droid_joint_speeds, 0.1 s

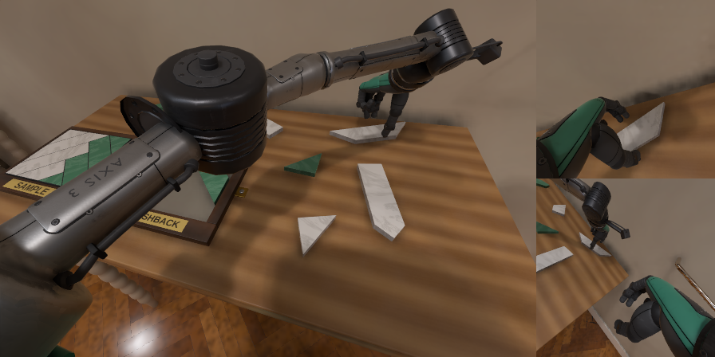R joints 89 82 -49 111 93 -79 9, 499 -336 175, 0 0 -100, 94 35 0, 32, tips 15 24 124, 24 70 126, 6 71 126, -10 40 66, -22 39 60. L joints 107 -11 -96 39 62 -79 77, 689 -69 42, 1 0 -100, -92 -39 -1, 61, tips 15 -9 124, 24 -85 126, 6 -85 125, -10 -40 66, -22 -39 60. Torso joints 170. Base. Head 17 34. Camera 180 26 352, 64 24 -73, 29 -96 -7

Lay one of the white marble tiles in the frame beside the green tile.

[0.00, 0.00, 0.00, 0.00, 0.00, 0.00, 0.00, 0.67, 0.000, 0.000, 0.000, 0.000, 0.000, 0.000, 0.000, 0.000, 0.000, 0.000, 0.000, 0.000, 0.000, 0.000, 0.000, 0.00, 0.05, 0.00, 0.07, -0.01, 0.00, 0.02, 0.36, 0.000, 0.000, 0.000, 0.000, 0.000, 0.000, 0.000, 0.000, 0.000, 0.000, 0.000, 0.000, 0.000, 0.000, 0.000, 0.000, 0.000, 0.000, 0.00, 0.00, 0.00]
